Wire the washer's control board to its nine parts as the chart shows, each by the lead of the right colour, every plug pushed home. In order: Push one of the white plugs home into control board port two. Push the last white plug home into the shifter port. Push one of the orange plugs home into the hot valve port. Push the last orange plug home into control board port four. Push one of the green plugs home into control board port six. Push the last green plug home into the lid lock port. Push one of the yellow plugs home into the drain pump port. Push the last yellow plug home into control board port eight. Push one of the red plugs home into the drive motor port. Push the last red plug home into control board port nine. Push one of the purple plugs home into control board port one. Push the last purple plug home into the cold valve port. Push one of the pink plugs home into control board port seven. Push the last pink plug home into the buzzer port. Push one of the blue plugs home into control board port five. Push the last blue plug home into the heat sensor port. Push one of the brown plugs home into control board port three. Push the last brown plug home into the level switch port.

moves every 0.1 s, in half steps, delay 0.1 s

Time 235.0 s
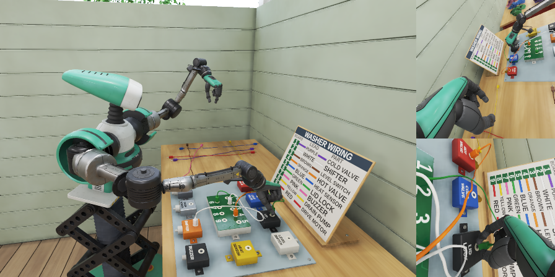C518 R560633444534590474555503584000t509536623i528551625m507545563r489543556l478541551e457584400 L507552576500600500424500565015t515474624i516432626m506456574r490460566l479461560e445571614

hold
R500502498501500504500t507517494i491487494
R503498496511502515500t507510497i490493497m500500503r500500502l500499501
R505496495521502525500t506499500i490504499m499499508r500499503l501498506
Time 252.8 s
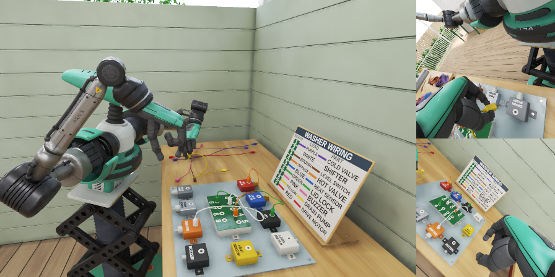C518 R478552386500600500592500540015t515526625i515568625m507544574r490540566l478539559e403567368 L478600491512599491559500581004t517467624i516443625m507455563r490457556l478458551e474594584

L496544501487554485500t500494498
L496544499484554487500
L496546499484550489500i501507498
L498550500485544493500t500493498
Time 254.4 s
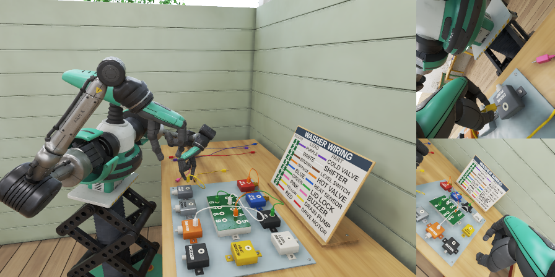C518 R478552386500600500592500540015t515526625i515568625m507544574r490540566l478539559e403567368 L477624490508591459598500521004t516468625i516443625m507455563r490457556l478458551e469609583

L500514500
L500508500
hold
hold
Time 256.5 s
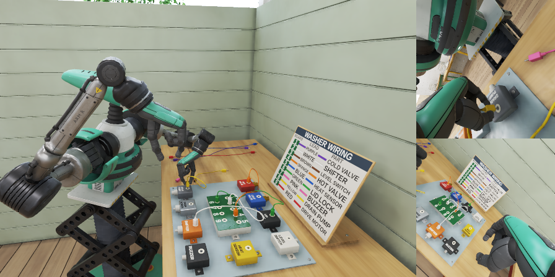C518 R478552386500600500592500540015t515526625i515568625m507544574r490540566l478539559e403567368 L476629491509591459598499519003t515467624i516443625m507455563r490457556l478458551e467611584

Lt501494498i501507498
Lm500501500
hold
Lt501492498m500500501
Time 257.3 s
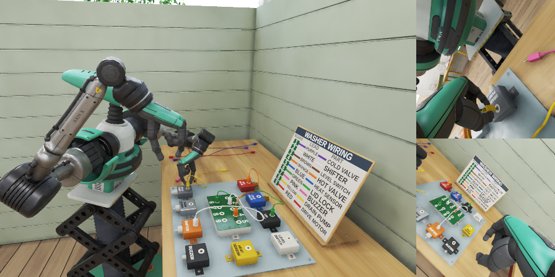C518 R478552386500600500592500540015t515526625i515568625m507544574r490540566l478539559e403567368 L477629491509591459598499519004t515468624i516443625m507455563r490457556l478458551e467611584

L500504500t502491497i502509497
L502508500t502488497i502511497
L502510500t501486496i502512495
L502508500t502485495i502515494
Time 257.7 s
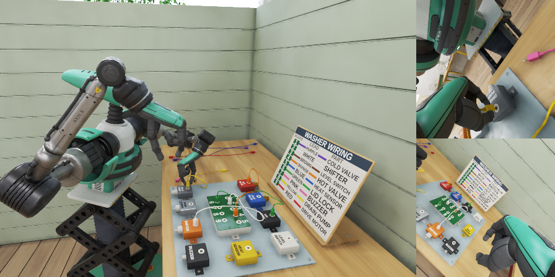C518 R478552386500600500592500540015t515526625i515568625m507544574r490540566l478539559e403567368 L477630491509591459598499519003t516467624i516443625m507455562r490457556l478458551e467611584

L500508500t502484495i503517493
L500508500t503482494i503518493
hold
Li503518492
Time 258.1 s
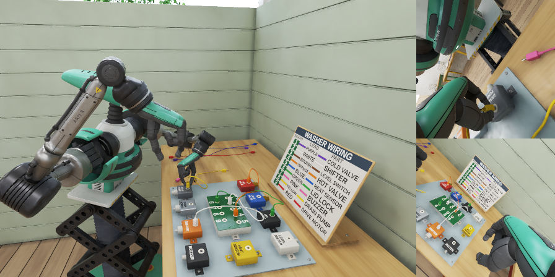C518 R478552386500600500592500540015t515526625i515568625m507544574r490540566l478539559e403567368 L477631491509591459598499519002t515467624i516443625m507455562r490457556l478458551e467611584

hold
hold
L500500498515500505500t502491498i502509497
L501498496531500508500t500499500i500500501
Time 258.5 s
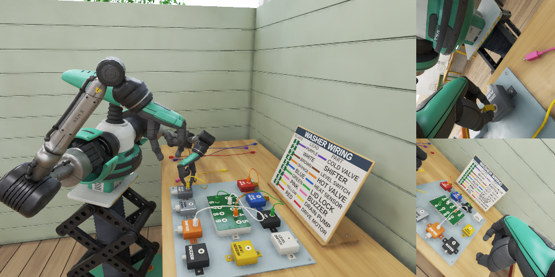C518 R478552386500600500592500540015t515526625i515568625m507544574r490540566l478539559e403567368 L477631491508592462598499519003t515467624i516443625m507455562r490457556l478458551e468611583

L502496492537500510500t500501500i500499500
L502492492533500507500t500501500i500499500
L503476496520500504500t500502499i500499499
L502462500t500503500i499498500
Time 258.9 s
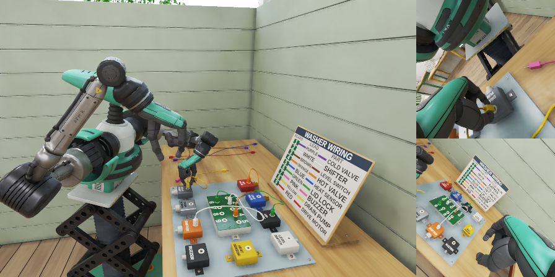C518 R478553385500600500592500540015t515526625i515568625m507544574r490540566l478539559e403567368 L477629491503598483598500519006t515469624i516441625m507455562r490457556l478458551e474607574

L502468502t500503500i499497500
Lt500501500i499496500m500500502r500501501l500501501
L500498500r500502504l500501504
Li500497500m499500505r500501504l500501503
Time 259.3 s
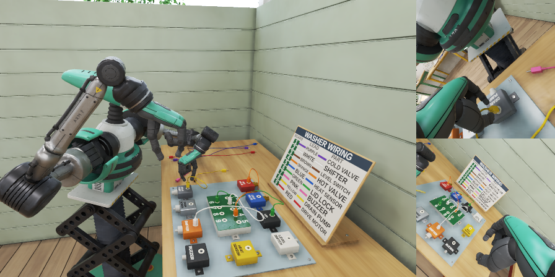C518 R478552386500600500592500540015t515526625i515568625m507544574r490540566l478539559e403567368 L477625491503598483598500519010t515471624i515437625m507455564r490458558l478459552e475606573

Lm499501508r501502504l501501506
L500498500500500502500t500496500i501505500m499501510r500501507l501501506
L500498498499500504500i500505500
L500498498501500506500i500505500r500500504
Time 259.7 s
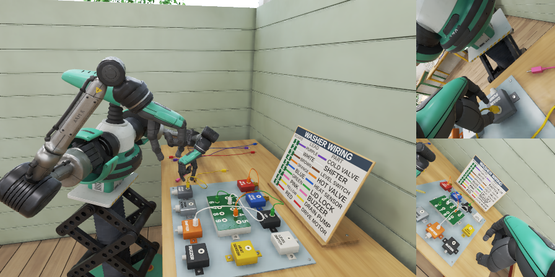C518 R478552386500600500592500540015t515526625i515568625m507544574r490540566l478539559e403567368 L477625491502598482598501519005t515468624i516439626m506457574r490460565l479461559e475606573

L502500500500500508500t500497501i500504500
L502500500498502508500
L500500500498502508500t500499500i500501500
L500502500499502506500t500495498i501506498m500500499r500500499l500500499
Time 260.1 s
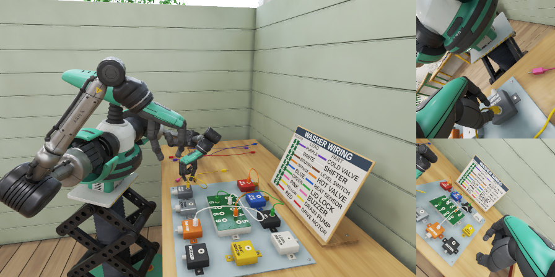C518 R478552386500600500592500540015t515526625i515568625m507544574r490540566l478539559e403567368 L477625491497598482598507518001t515465625i516443626m506456575r490460566l479461560e475607572

L500502500499500504500t500498500i500501500m501500500r499500500
L500504498i500499500r499500500
L500508498r500500501
L500514500e499500504
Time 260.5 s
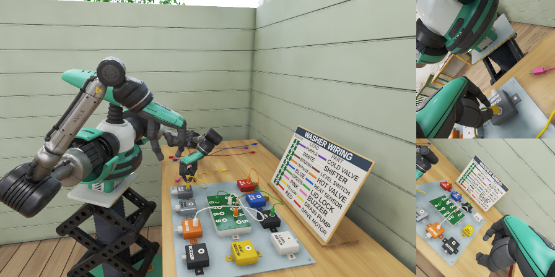C518 R478552386500600500592500540015t515526625i515568625m507544574r490540566l478539559e403567368 L477626490495598482598509518000t515464625i516443625m507456574r490460566l478461559e475607572

L500518502m499500500e499500506
L502520502
L502524500i500501500
L504526501t500499499i500502500
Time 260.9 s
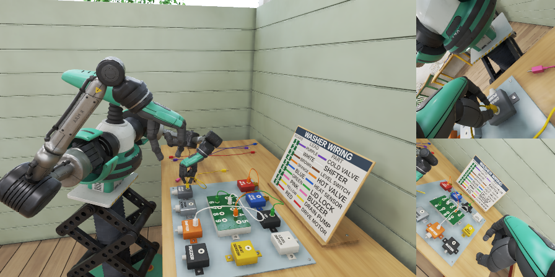C518 R478552386500600500592500540015t515526625i515568625m507544574r490540566l478539559e403567368 L477629491495598482598509518002t515465625i516440626m506456574r490460567l479461559e474608573

L502518498i500504500
Li500505499
L500506502t500498499i501506498
L501504504i501507498
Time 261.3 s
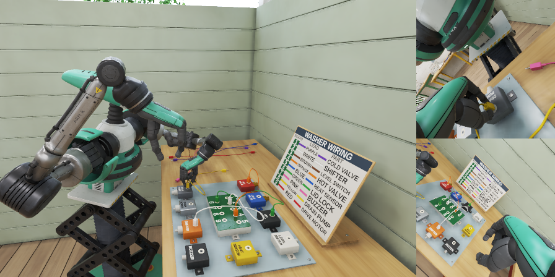C518 R478552386500600500592500540015t515526625i515568625m507544574r490540566l478539559e403567368 L477631490495598482598509518002t515465624i515440626m506456573r490460567l479461559e474609573

L501504504t500497499i501507498
Lt500498499
Lt501495498i502509497m501500500r500500499
Lt501491497i502513496m500500497r500500497l500500497
Lt501488497i502515495l501500497
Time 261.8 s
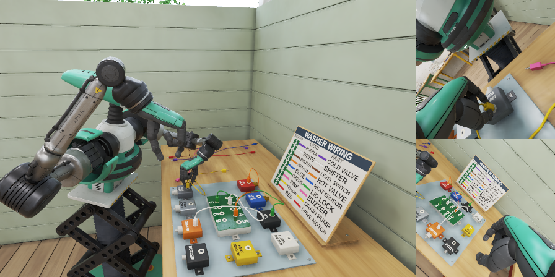C518 R478552385500600500592500540015t515526625i515568625m507544574r490540566l478539559e403567368 L477631490495598481598509518001t515465624i516440626m507456572r490460566l478461559e474609573

Lt502486496i503518494m500500497r500500497
Lt502485495i503518493m500500497r500500497l501499498
Li503517494m500500497r500500497l501499498
L502502502500500498500t502488496i503515494r500500498l500500498
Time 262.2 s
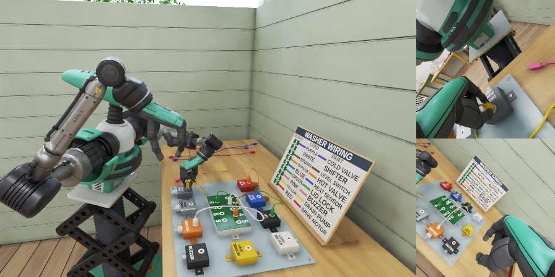C518 R478552386500600500592500540015t515526625i515568625m507544574r490540566l478539559e403567368 L477631490495598481598509518001t515464624i516441626m506456568r490460562l479460555e474609573

L500498500501498496500t501496498i501507497m500500502r500500501l501500501
L498498500502498492500t501504500i500498499m500500505r500500502l499500503
L498496500502498492500t500507501i499495500m500500505l500500503
L498486502502498492500t500507501i499495500m500501505r500500502l500500503
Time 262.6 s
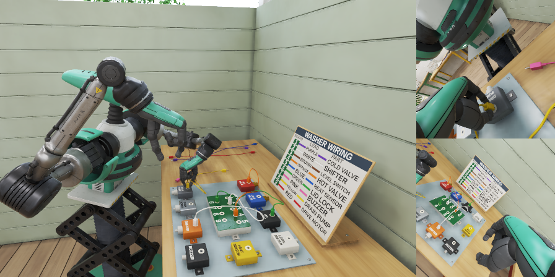C518 R478552386500600500592500540015t515526625i515568625m507544574r490540566l478539559e403567368 L477631490499598482598504519005t515467624i516438625m506456571r490460563l478460557e474608573

L497468504502500492500i499495500m500500504r500500502l500500502
L497464504502500492500t500501500i500498500m500500504r500500502
Lm500500501r500500502l500501501
Li500501500m500500499
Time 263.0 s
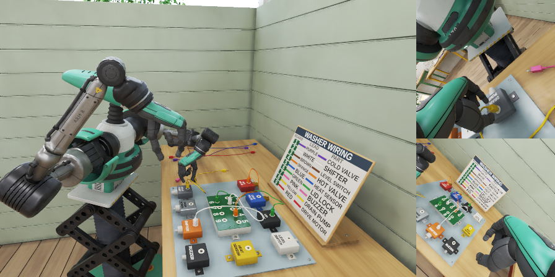C518 R478552386500600500592500540015t515526625i515568625m507544574r490540566l478539559e403567368 L477626491504598483598500520011t515471625i515434626m506456576r490460565l478460559e475606573

hold
hold
L500498500499502504500t500497500i500503500
L500498500498504508500t500495500i500505500
L502498500498502508500t500495500
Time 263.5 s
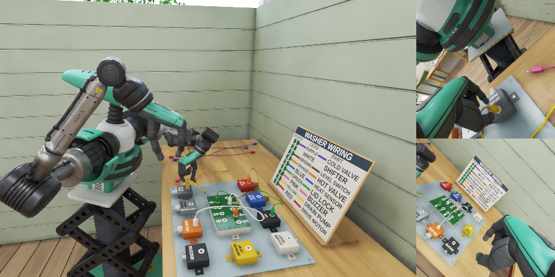C518 R478552386500600500592500540015t515526625i515568625m507544574r490540566l478539559e403567368 L477626491501598483598502518007t515469624i515437626m506456574r490460566l479461559e475606573

L502500500498502508500t500495500i501505500
L500500500498502508500t500496499i501505499
L500502500498502508500t501488496i502513496m500500497r500499498l500500498
L500502500t500498499i500503499m499500500r500499500l501500500
